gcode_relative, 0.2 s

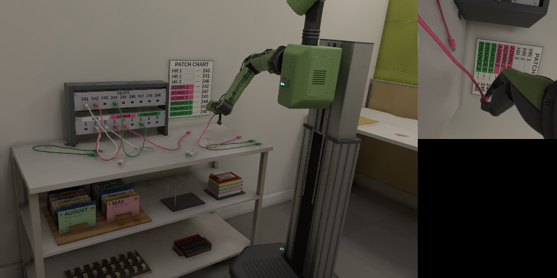R 192 -647 889, -55 -72 -43, 70 -67 22, 2, tips 15 35 124, 16 59 125, 7 45 62, -10 43 56. Base. Camera 831 1267 1352, -29 -91 -30, -96 28 7

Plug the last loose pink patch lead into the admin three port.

G91 G1 X0.0 Y0.0 Z0.0 A0.0 B0.0 C0.0 S0.0
M100 (base) 2.1 0.0 0.9
